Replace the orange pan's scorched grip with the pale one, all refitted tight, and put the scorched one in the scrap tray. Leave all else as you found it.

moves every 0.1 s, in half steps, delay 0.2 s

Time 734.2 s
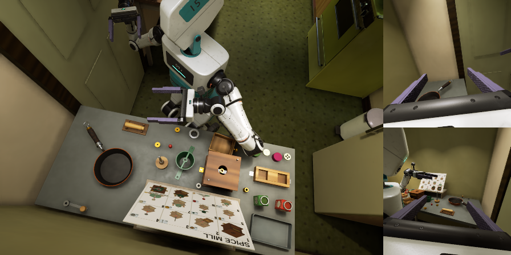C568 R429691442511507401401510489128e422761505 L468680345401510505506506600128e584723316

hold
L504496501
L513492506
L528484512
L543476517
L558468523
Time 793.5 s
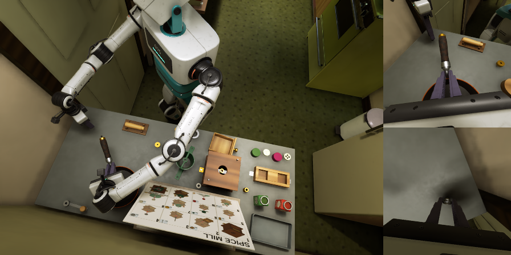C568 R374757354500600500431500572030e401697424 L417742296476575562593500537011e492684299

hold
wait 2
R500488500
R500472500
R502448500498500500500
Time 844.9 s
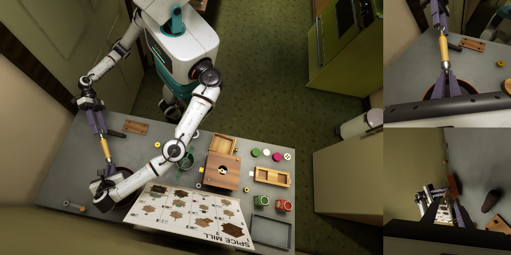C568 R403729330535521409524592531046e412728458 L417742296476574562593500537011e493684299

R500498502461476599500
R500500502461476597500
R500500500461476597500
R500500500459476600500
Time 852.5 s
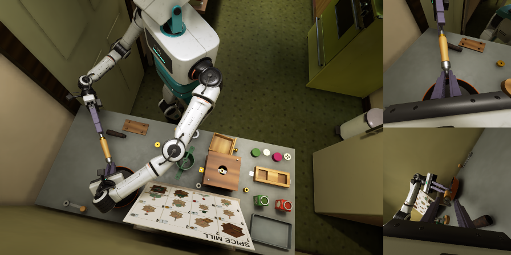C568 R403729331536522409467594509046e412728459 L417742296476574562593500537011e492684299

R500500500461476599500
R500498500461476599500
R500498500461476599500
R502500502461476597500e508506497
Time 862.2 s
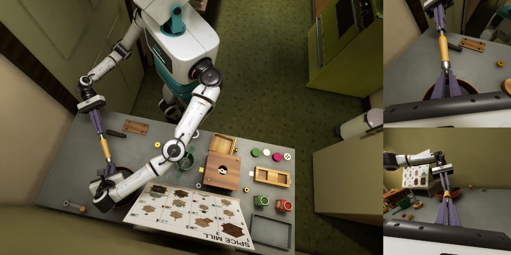C568 R403729331535522409414545477005e413728458 L417742296476574562593500537011e492684299

R500498502539524401500
R500498502539522401500e500500498
R500498502539522401500
R500498502539524401500
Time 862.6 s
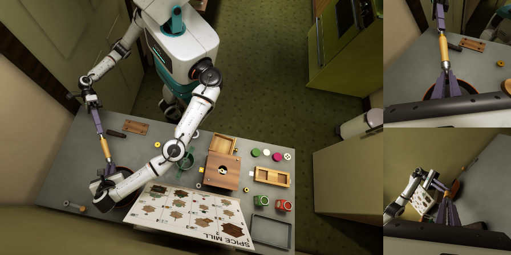C568 R403729331535522409468594510005e412728459 L417742296476574562593500537011e492684299

R502498502539524401500
R500498502539524401500
R500500500537524401500
R500500500537524401500e500500500
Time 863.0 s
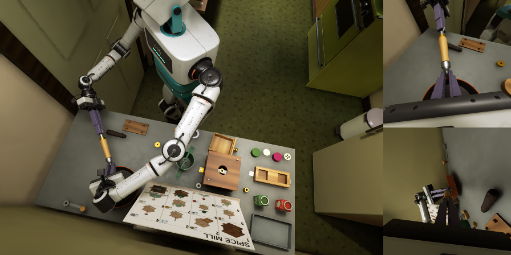C568 R403729331535522409535587535005e412727459 L417742296476574562593500537011e492684299

R500498502539524401500
R500498502539524401500
R500498502535522405500
R500498500527518427500
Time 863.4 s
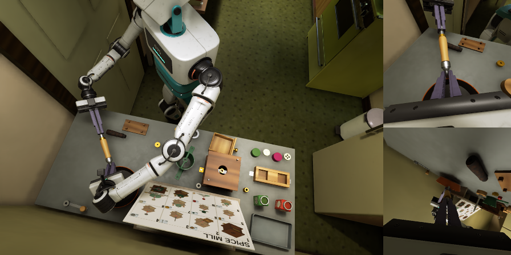C568 R403729331535522409590517539005e411727459 L417742296476574562593500537011e492684299

R500498500517510453500
R500498500508506476500e506504497
hold
hold
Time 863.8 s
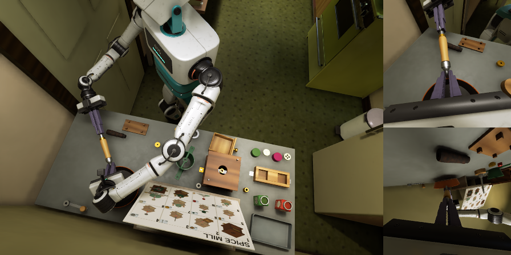C568 R403729331536522409590467527005e410726460 L417742296476574562593500537011e492684299

hold
R500500502498500500540
R500500502498500500540
R502498500498500500540
R502498500500500500528
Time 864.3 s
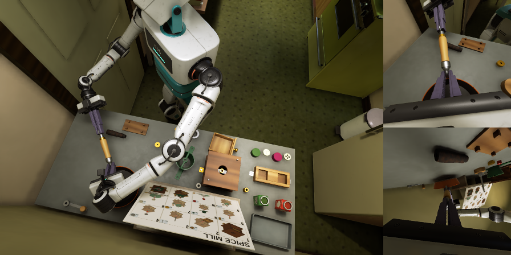C568 R403729331536522409590466527005e410726459 L417742296476574562593500537011e492684299

R500500500500500500500
R500500502
R500500502491494522500
R500500500476486563500
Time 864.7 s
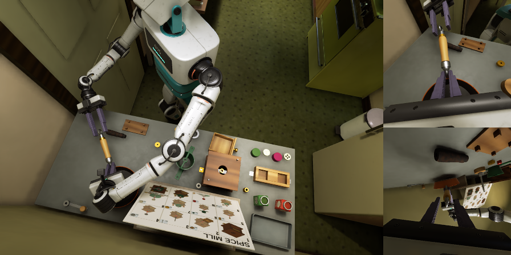C568 R403729331535522409590466527045e410726459 L417742296476574562593500537011e492684299

R500500500464478591500
R502498500461476597500
R500498500461476599500
R500500502459476600500
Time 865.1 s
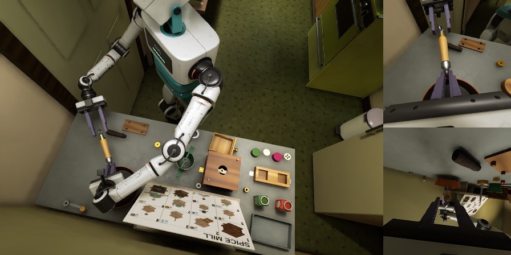C568 R403729331535522409593498536046e411727459 L417742296476574562593500537011e492684299

R500500502459476600500
R502500500461478599500e510508496
R502498500461478599500
R500500500461476599500
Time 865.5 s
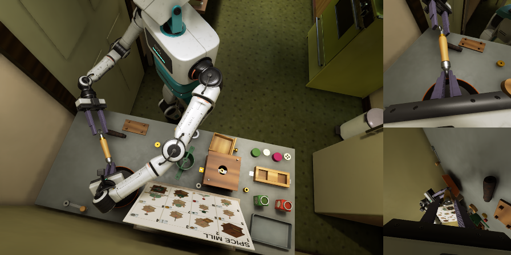C568 R403729331536522409550577538046e412727459 L417742296476574562593500537011e492684299

R498500502461476599500
R500498500459476598500
R500498500461476597500
R502500500461476599500
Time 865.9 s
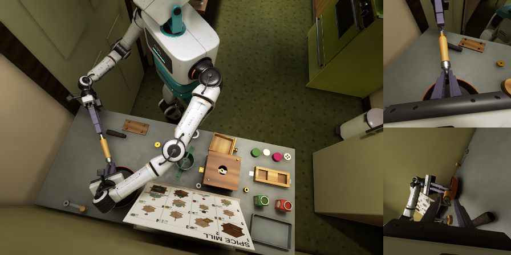C568 R403729331535522409476596514046e413728458 L417742296476574562593500537011e492684299

R502500502459476600500e508504497
R500500502461476599500
R500500500461476599500
R500498500461476599500
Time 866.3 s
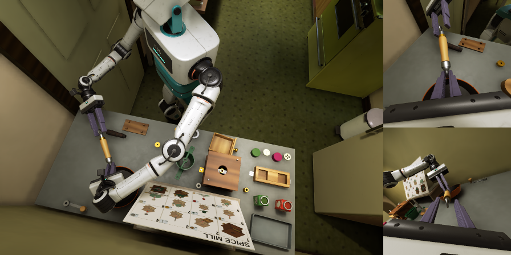C568 R403729331536521409417552480046e413728458 L417742296476574562593500537011e492684299

R500498502461476599500
R500500502459476600500
R500500500459476600500e508506497
R500500500461476597500
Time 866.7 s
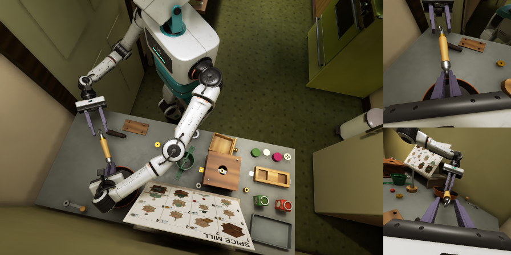C568 R403729331536522409412475459046e413728458 L417742296476574562593500537011e492684299

R502500500467480584500
R500498500477486558500
R500498502487492532500
R500500502494498513500
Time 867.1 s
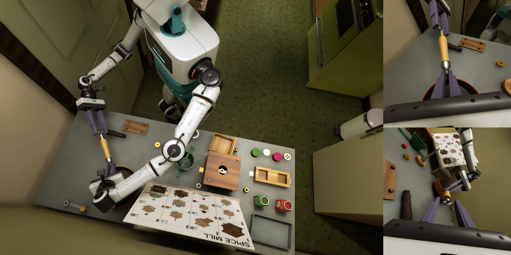C568 R403729331536521409460415464046e414729457 L417742296476574562593500537011e492684299

hold
hold
R500498500500500500460
R500498500500500500460
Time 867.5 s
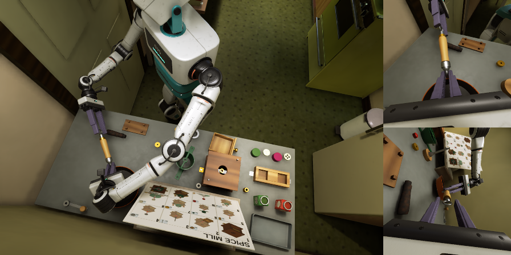C568 R403729331535521409474408469046e414729457 L417742296476574562593500537011e492684299

R500500500500500500460
hold
R502498500500500500469
hold
R500500500511504478500
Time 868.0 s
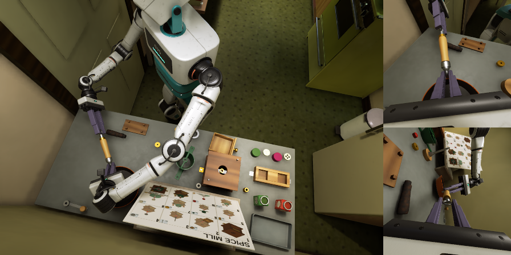C568 R403729331535521409475408469030e414729457 L417742296476574562593500537011e492684299

R500500502524514437500
R502500502536522409500e502502500
R502500502539522403500
R500500500539522401500
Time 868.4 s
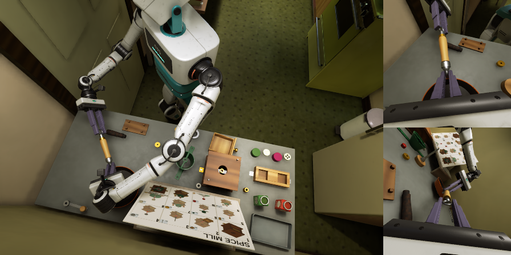C568 R403729331535521409446425462030e414729457 L417742296476574562593500537011e492684299

R500500502539522401500
R502498502539522401500
R502498502539522401500
R502498502539522401500e502500498
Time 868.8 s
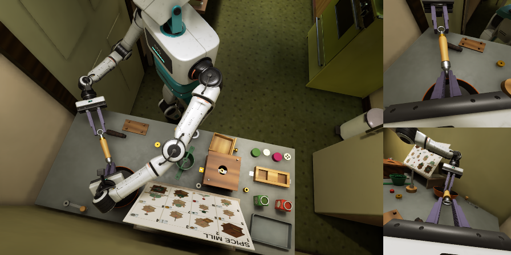C568 R403730331535522409407496463030e414729458 L417742296476574562593500537011e493684299

R502498502538522399500
R502498502538522399500
R500498502537522401500
R500498502537522401500
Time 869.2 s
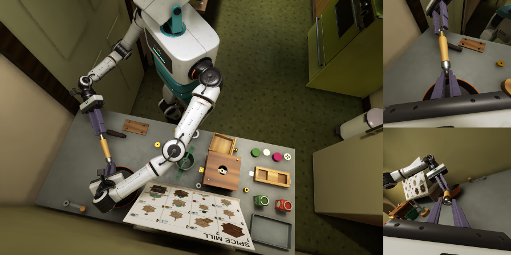C568 R403730331535522409429569489030e413728458 L417742296476574562593500537011e492684299

R500498502536524399500
R502498502538524399500e502502500
R500496500537524401500
R500498500537524401500
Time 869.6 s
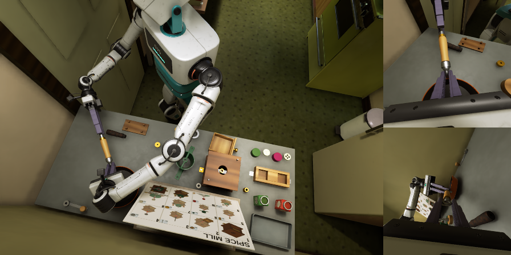C568 R403730331535522409497597522030e412727459 L417742296476575562593500537011e492684299

R500498500537524401500
R500498502537524401500
R500498502539524401500
R500498502539526401500e500500502
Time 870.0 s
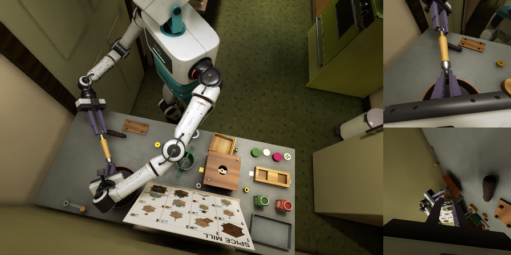C568 R403730331536522409566563541030e411727459 L417742296476574562593500537011e492684299

R500498502539526401500
R500500500533522416500
R498500500523514442500
R500500500513508468500
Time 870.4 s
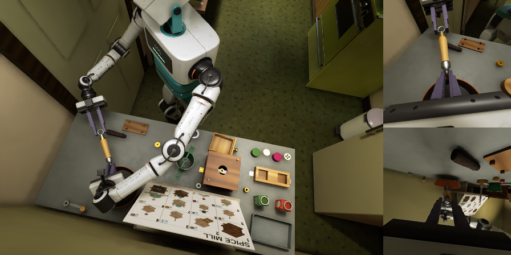C568 R403729331536522409593488534030e411727459 L417742296476574562593500536011e492684299

R500500500504504487500
hold
hold
hold
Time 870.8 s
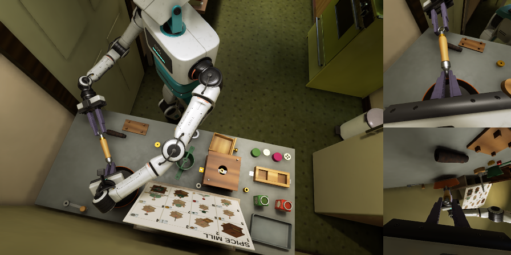C568 R403729331536522409590466527030e410726459 L417742296476574562593500537011e492684299

R502498500500502500516
hold
R500500500
hold
hold
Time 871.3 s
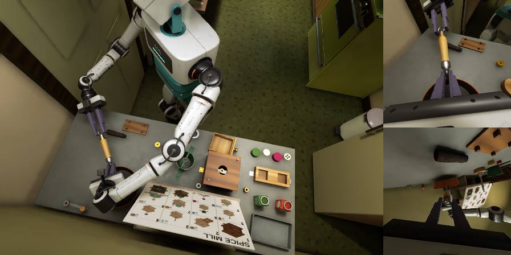C568 R403729331536522409590466527030e410726459 L417742296476574562593500536011e492684299

hold
R502500500492494524500
R500500500476484563500
R500498500464478589500
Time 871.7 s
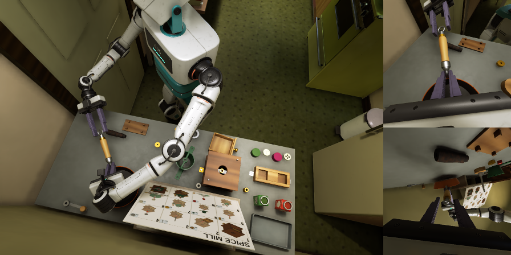C568 R403729330535522409591468527046e410726459 L417742296476574562593500537011e492684299

R500498502461476597500
R500500502461478599500
R500500500459478600500e510508496
R500500500459476600500
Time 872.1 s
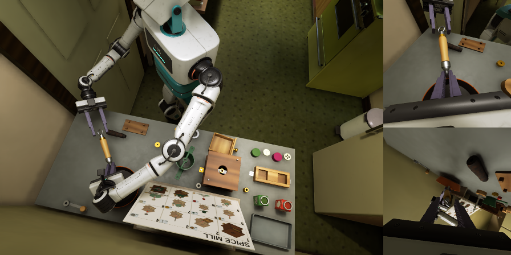C568 R403729330536522409583537542046e411726459 L417742296476574562593500537011e492684299

R500500500461476599500
R500498500461476599500
R502498502461476599500
R500498502461478599500e508506497
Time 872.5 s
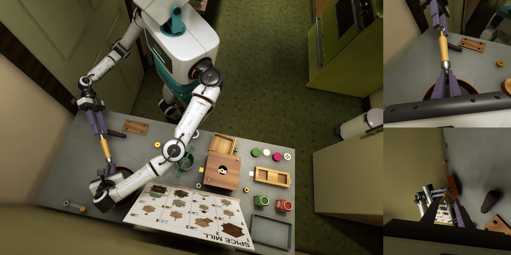C568 R403730330536522409524592531046e412727458 L417742296476574562593500537011e492684299

R500500500459478600500
R502500500459476600500
R500500500461476599500
R500500502461476599500
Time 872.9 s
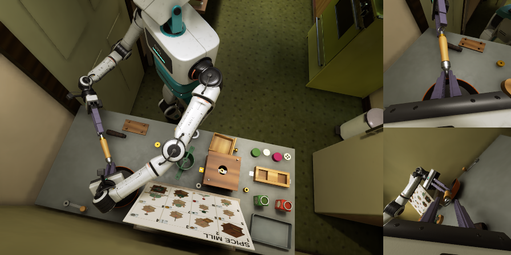C568 R403729330535522409458590505046e413728458 L417742296476574562593500537011e492684299

R500500502461476599500
R500500500461476597500
R500498500461476597500
R500498500461476599500e507504495
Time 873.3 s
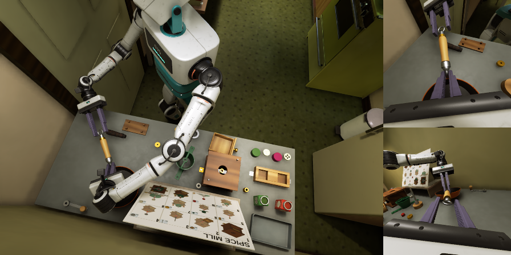C568 R403729330535522409408524470046e413728458 L417742296476574562593500537011e492684299

R500498502461476599500
R502500502461476599500
R500500500459476600500
R500500500467480584500
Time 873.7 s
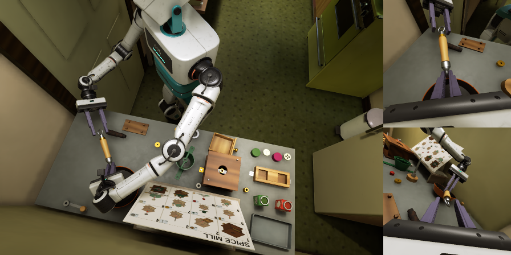C568 R403729331536522409426447458046e414729457 L417742296476574562593500537011e492684299

R502500500477486558500
R502498500487492532500
R500500500494496513500
hold
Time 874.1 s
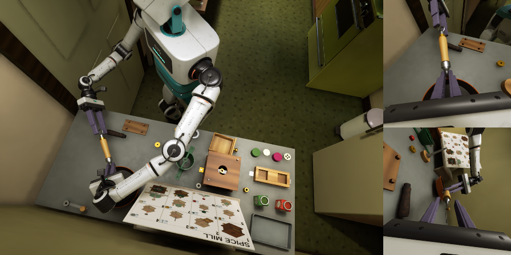C568 R403729330536522409472410468046e414729457 L417742296476574562593500537011e492684299

hold
R502498502500502500460
R502498502500502500460
R500500502502500500460
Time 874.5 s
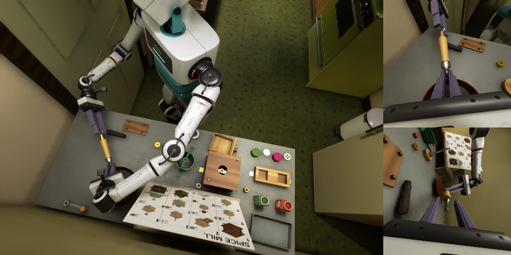C568 R403729330536521409475408469046e414729457 L417742296476574562593500537011e492684299

hold
R500500500500500500460
R500500500500500500477
hold
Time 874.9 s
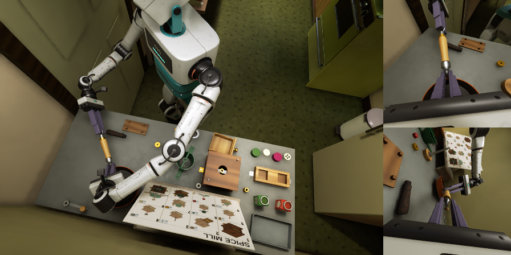C568 R403729330535522409475409468012e414729457 L417742296476574562593500537011e492684299

hold
R502500500504504487500
R502500500514508461500
R500498500521512444500
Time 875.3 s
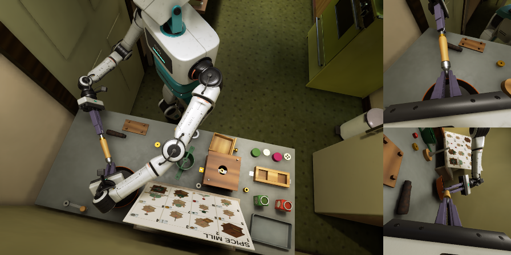C568 R403729330535522409473409468005e414729457 L417742296476574562593500537011e492684299

R500498502523514440500e504502497
R502498502520514446500
R502500502517510457500
R500498500511506470500
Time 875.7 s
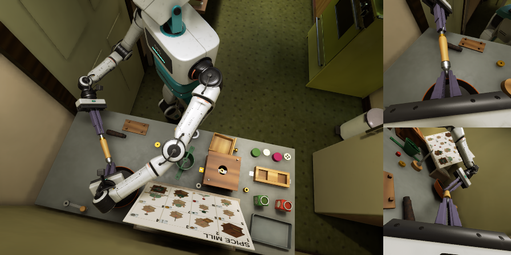C568 R403729330535522409438433460005e414729457 L417742296476574562593500537011e492684299

hold
hold
hold
hold
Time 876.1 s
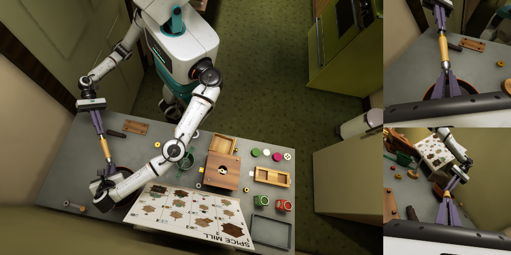C568 R403729330535522409425448458005e414729457 L417742296476574562593500537011e492684299

R500500502510506474500
R500500502520512448500
R500500500523514440500
R500498500523514440500
R502498500520512448500
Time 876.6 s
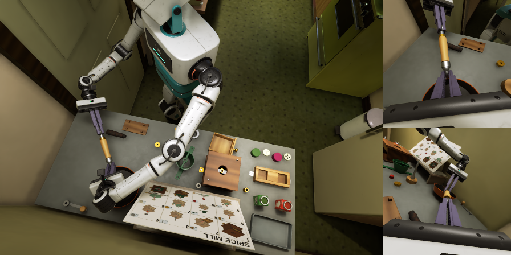C568 R403729330535522409415467459005e414729457 L417742296476574562593500537011e492684299

R502498502514510461500
R502500502507504481500
R500500500501500494500
hold
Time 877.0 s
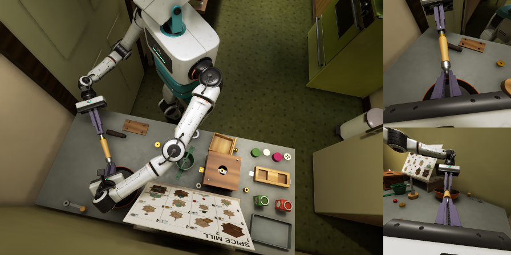C568 R403729330535522409406507465005e413728458 L417742296476574562593500537011e492684299

hold
hold
hold
R502498502510506474500
R502498502520512448500e504504497
